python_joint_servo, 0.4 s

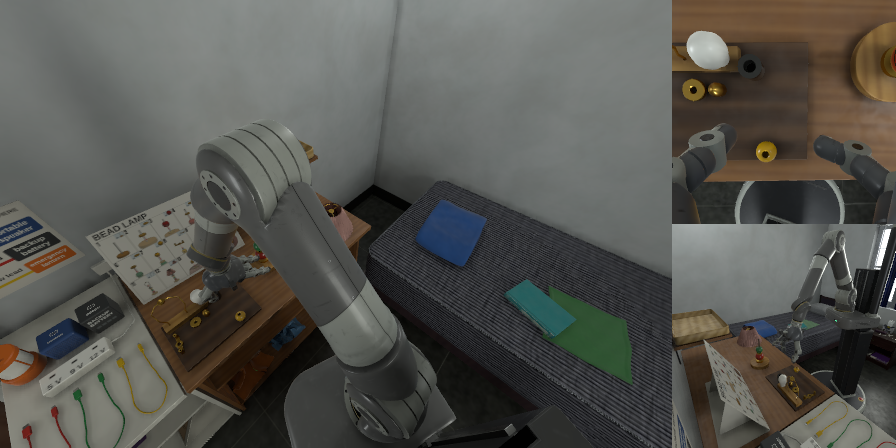R joints -25 31 5 116 -22 21 110, 543 260 899, 24 9 -97, 32 -95 0, 72, tips 0 -58 176, 30 120 161, 0 37 167, -30 125 157. Torso joints 779. Base. Camera 12 122 1649, 62 -29 -73, -43 -90 0
arm.servo_j([-0.435, 0.543, 0.095, 2.033, -0.388, 0.373, 1.924])
arm.gripper.move(0.072)
arm.move_thumb(0.000, -0.058, 0.176)
arm.move_index(0.030, 0.120, 0.161)
arm.move_middle(0.000, 0.037, 0.167)
arm.move_ring(-0.030, 0.125, 0.157)
torso.move(0.779)
base.move(0.000, 0.000, 0.000)

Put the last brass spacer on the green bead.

arm.servo_j([-0.746, 0.656, -0.042, 1.902, -0.346, 0.496, 2.245])
arm.gripper.move(0.050)
arm.move_thumb(0.000, -0.040, 0.163)
arm.move_index(0.030, 0.125, 0.157)
arm.move_middle(0.000, 0.032, 0.160)
arm.move_ring(-0.030, 0.124, 0.158)
